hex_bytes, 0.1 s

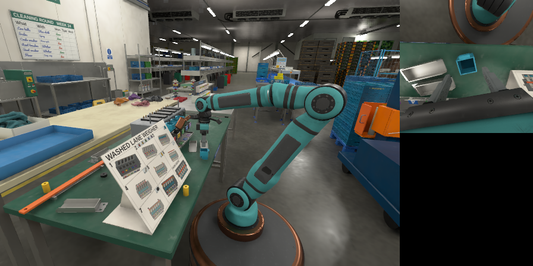R 31 431 1025, 0 100 1, -1 1 -100, 72. Base. Camera 531, 1 34 94, 100 -2 0

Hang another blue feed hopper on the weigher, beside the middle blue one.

8047FE7FF7FA80A7F1591800800800
